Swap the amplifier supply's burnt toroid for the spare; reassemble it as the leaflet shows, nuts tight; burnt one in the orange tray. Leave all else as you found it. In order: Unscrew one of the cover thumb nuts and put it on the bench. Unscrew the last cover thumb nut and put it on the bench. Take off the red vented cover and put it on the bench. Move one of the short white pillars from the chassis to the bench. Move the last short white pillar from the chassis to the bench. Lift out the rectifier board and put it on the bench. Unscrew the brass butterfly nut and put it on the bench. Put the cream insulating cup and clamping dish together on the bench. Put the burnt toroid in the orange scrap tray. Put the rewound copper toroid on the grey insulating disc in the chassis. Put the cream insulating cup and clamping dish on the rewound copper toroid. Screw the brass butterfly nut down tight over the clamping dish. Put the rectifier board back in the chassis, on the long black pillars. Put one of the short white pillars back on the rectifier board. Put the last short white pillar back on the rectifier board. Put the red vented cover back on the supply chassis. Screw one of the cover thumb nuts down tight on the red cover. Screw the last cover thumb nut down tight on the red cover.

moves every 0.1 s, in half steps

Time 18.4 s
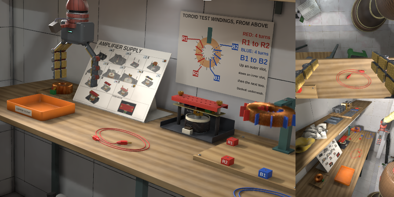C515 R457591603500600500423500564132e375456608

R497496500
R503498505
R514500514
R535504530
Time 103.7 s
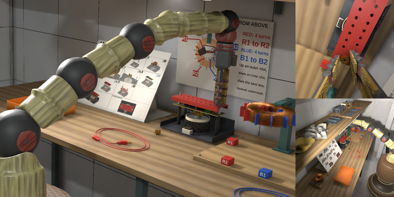C515 R575618683499600500536500593029e497559612

R496498499501618498500
R497496497501618498500
R497496497500618500500
R497496497500618500500
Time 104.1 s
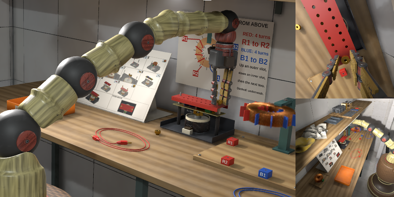C515 R574618683500600500593500536029e497559612

R497498497500618500500
R497496497498614499481
R497496497500588500500
R497498497500556500500
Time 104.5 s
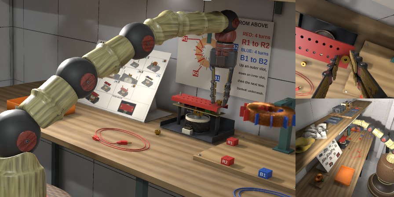C515 R574618684500600500592500462029e497559612

R497498497500526500500
hold
hold
R494496498
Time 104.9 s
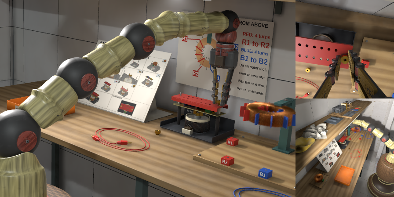C515 R575618683500600500587500451020e497559612

hold
hold
R494496498500454500500
R494494498500408500500
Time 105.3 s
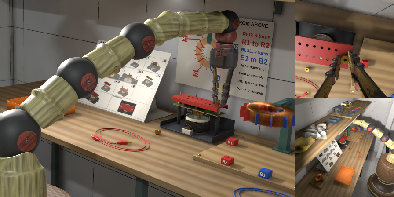C515 R575618683500600500592500460019e497559612

R494494498500382500500
R494492498502380501500
R494492498502380501500
R494492498502380501500
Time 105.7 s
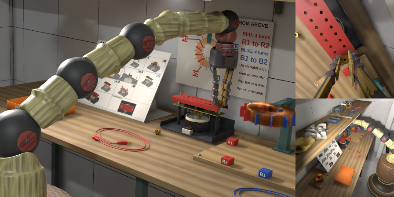C515 R575618683500600500591500541019e497559612

R494490498502380501500
R494490498502380501500
R494490498502380501500
R494492498502380501500
